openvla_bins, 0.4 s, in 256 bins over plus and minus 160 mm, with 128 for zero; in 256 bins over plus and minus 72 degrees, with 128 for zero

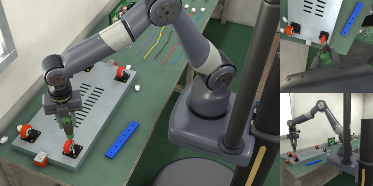R -231 96 1133, 0 71 70, 98 -13 12, 31. Base. Camera 1049, 0 -71 -70

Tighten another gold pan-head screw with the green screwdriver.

127 131 131 128 90 91 49 128 128 128
